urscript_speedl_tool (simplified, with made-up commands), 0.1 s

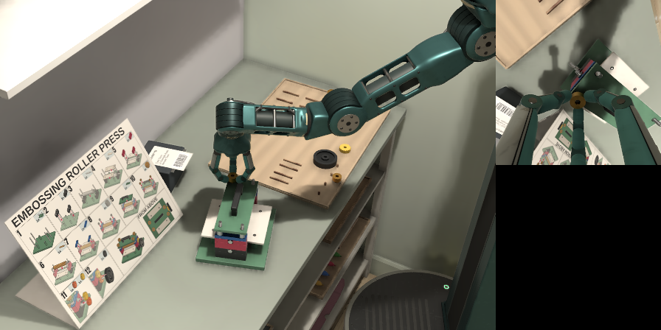R -26 1166 1329, 1 100 -1, -2 -1 -100, 23, tips 0 -21 152, 17 10 152, -17 10 151. Base. Camera 1303, 1 65 76, 100 -1 0

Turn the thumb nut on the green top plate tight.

speedl(in_tool([-0.003, 0.004, 0.002, 0.01, -0.02, -2.16]), a=5)
rq_move(212)
set_thumb([0.000, 0.000, 0.000])
set_index([0.000, 0.000, 0.000])
set_middle([-0.010, 0.003, 0.006])
set_base([0.000, 0.000, 0.00])
